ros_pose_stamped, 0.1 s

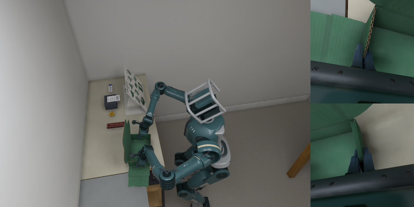R 504 -79 53, 39 -3 -92, 0 -100 3, 8. L 503 148 19, 41 -1 -91, 2 -100 2, 3. Base. Camera 314 993 1464, 3 -71 -70, -100 -1 -4
right_pose: {position: {x: 0.5038, y: -0.0791, z: 0.0533}, orientation: {x: 0.980, y: 0.002, z: 0.199, w: 0.013}}
right_gripper: {position: 0.0082}
left_pose: {position: {x: 0.5034, y: 0.1476, z: 0.0194}, orientation: {x: 0.978, y: 0.010, z: 0.210, w: 0.007}}
left_gripper: {position: 0.0026}
base: {forward: 0.0000, left: 0.0000, turn_left: 0.000}

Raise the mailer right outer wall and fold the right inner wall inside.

right_pose: {position: {x: 0.5050, y: -0.0789, z: 0.0534}, orientation: {x: 0.982, y: -0.001, z: 0.189, w: 0.017}}
right_gripper: {position: 0.0016}
left_pose: {position: {x: 0.5031, y: 0.1478, z: 0.0096}, orientation: {x: 0.974, y: 0.006, z: 0.226, w: 0.001}}
left_gripper: {position: 0.0000}
base: {forward: 0.0001, left: 0.0002, turn_left: 0.001}
